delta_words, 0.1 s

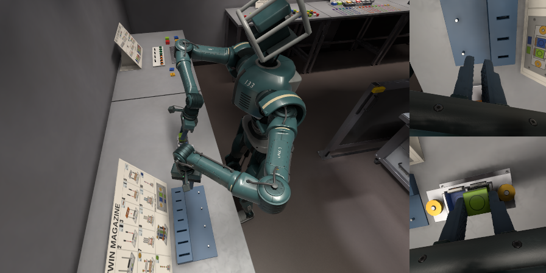R -120 722 667, -34 94 -6, -18 0 98, 29. L -75 747 403, 0 100 -2, -99 1 16, 12. Base. Camera 919, -1 74 67, 100 1 0

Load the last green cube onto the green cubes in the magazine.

R down 2 close 6 L right 0 B500500500
